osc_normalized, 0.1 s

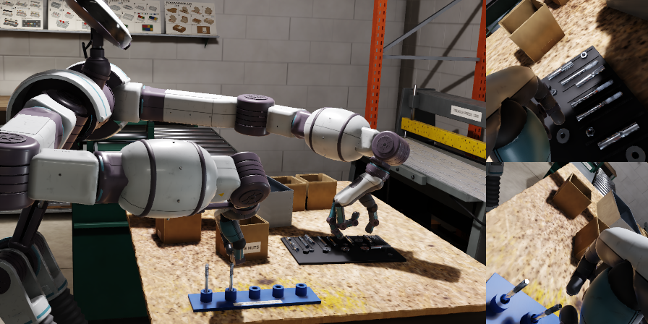R 487 -384 104, 15 11 -98, -24 97 7, 6, tips 24 39 133, 26 77 135, 9 54 93. L 814 -37 60, 17 3 -98, 97 19 17, 41, tips 22 -16 146, 22 -100 148, 9 -55 92. Base. Camera 481 -1726 615, 1 98 -21, 100 0 4

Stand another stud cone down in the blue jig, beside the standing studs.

[0.000, 0.000, 0.000, 0.000, 0.000, 0.000, 0.91, 0.000, 0.000, 0.000, 0.000, 0.000, 0.000, 0.000, 0.000, 0.000, -0.001, 0.010, -0.055, 0.000, 0.000, 0.000, 0.31, 0.000, 0.000, 0.000, 0.000, 0.000, 0.000, 0.000, 0.000, 0.000, 0.000, 0.000, 0.000]
